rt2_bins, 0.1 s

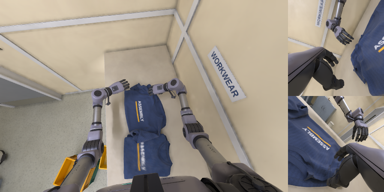R 523 -136 98, 18 10 -98, 0 99 11, 65, tips 15 7 124, 24 87 125, 5 87 125, -14 86 122, -36 87 109. L 583 115 164, 58 -27 -77, -6 93 -37, 52, tips 15 -14 124, 24 -80 125, 5 -81 125, -14 -81 122, -35 -80 110. Base. Camera 216 -6 868, 36 -4 -93, -11 -99 0

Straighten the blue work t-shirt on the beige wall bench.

0 128 128 128 128 128 128 82 128 128 128 128 128 128 128 128 128 128 128 128 128 128 128 119 131 119 138 145 122 118 128 128 128 128 128 128 128 128 128 128 128 128 128 128 128 128 128 128
